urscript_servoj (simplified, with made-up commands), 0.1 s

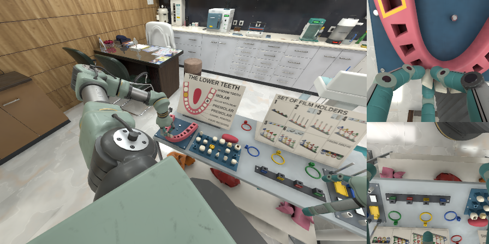R joints 92 33 -81 114 -126 121 130, 436 -120 256, 0 0 -100, 0 100 0, 142, tips 0 -82 147, 71 41 147, -71 41 147. L joints 57 96 -92 113 -118 65 -25, 269 525 45, 3 -3 -100, 89 -45 4, 11, tips 0 13 146, 11 -6 146, -13 -7 146. Torso joints 451. Base. Head 54 46. Camera 72 68 646, 40 56 -72, 81 -58 0
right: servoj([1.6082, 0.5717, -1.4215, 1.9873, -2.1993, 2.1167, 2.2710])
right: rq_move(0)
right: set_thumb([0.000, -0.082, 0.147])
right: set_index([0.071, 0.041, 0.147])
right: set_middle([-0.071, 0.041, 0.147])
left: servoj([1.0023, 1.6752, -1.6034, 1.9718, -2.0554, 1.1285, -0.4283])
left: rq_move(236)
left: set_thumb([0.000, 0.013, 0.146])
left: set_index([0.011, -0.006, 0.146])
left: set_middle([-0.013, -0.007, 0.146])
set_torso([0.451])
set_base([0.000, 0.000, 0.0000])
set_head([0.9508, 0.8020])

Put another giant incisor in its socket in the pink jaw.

left: servoj([1.0035, 1.6757, -1.6012, 1.9713, -2.0544, 1.1324, -0.4310])
left: rq_move(255)
left: set_thumb([0.000, 0.012, 0.146])
left: set_index([0.010, -0.005, 0.146])
left: set_middle([-0.011, -0.006, 0.145])
set_base([0.000, 0.000, -0.0002])
